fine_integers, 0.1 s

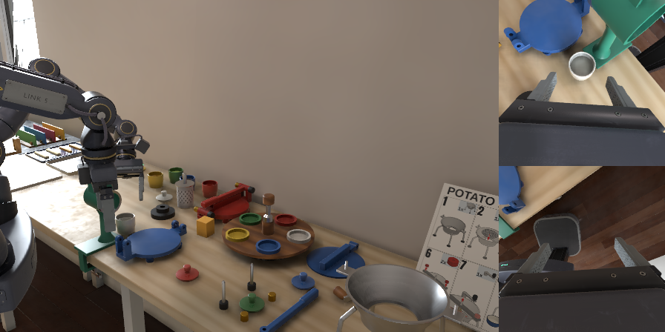R 339 -288 252, 0 0 -100, 0 -100 0, 110. L 445 154 94, -17 -62 -76, -97 26 0, 84. Base. Camera 250 -1235 687, 38 86 -34, 92 -40 1
33922,-28847,25238,31414,0,-36,11000,44475,15420,9415,15401,-20064,5632,8428,0,0,0

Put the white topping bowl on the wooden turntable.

33913,-28845,25241,31418,0,-38,11000,44140,14381,8352,15401,-20061,5633,8428,3,-9,-1
